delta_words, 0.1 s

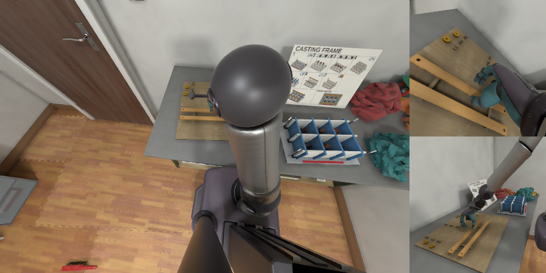R 37 600 486, 0 100 0, 4 0 100, 36, tips 15 21 125, 24 72 125, 6 72 125, -10 40 66, -21 39 60. Base. Camera 671, 0 90 44, 100 0 0

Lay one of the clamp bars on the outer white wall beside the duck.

R right 1 down 13 away 1 close 1t500500500i500500500m500500500r500499500l500500500 B500500500
